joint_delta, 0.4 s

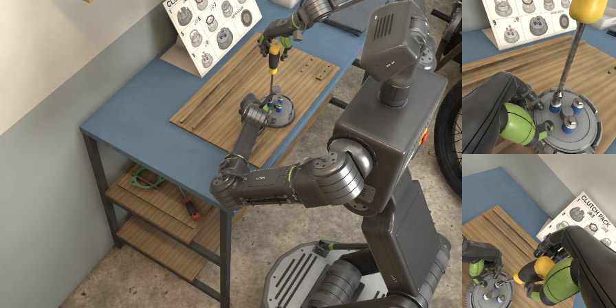R joints 110 64 -103 129 67 -68 61, 439 -208 273, 2 0 -100, 98 18 1, 40, tips 15 20 124, 21 75 125, 4 74 125, -13 74 122, -28 77 110. L joints 52 11 -84 85 -146 34 -101, 441 -183 56, -21 -62 -76, -94 33 -1, 10, tips 19 -28 124, 17 -63 125, 7 -44 73, -10 -41 65, -21 -39 59. Torso joints 465. Base. Camera -167 980 1434, 34 -53 -78, -84 -55 1

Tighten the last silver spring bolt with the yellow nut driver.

R499503500494502503493487t500508500i500492500m500493500r500490500l500492500 L496498494489500502498503t497501500i499497501m500500500r500500499l500500500 B500500500
